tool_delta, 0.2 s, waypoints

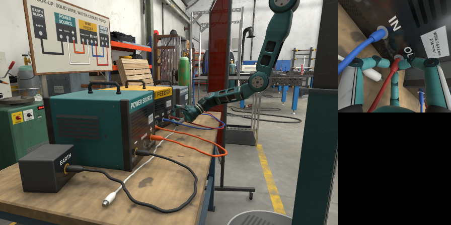R 19 300 1199, -82 35 45, 26 -47 84, 23, tips 0 -21 137, 15 8 135, -18 10 137. Base. Camera 344, 0 22 98, 100 1 0

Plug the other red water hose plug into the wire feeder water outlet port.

R500499501500501499503t500500500i505502502m501500499 B500500500
